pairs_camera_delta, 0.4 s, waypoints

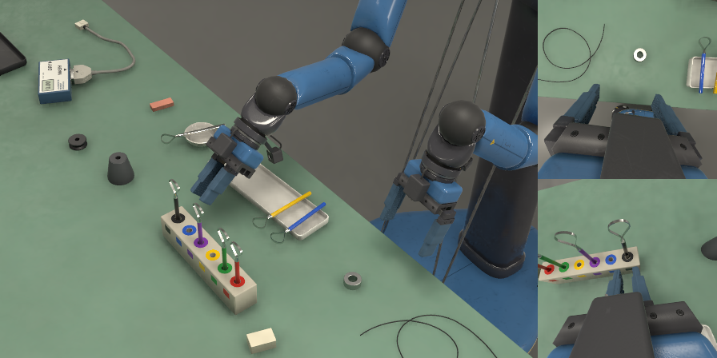R -121 26 1641, -60 79 11, -61 -54 58, 20. L 243 91 1553, -32 82 47, -56 -57 61, 94. Camera 1227, 0 -73 -68

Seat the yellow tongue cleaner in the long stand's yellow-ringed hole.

R: position x=+79 y=-11 z=+16 rotation rx=+16.4 ry=+13.5 rz=-15.2 | L: position x=+0 y=+0 z=+0
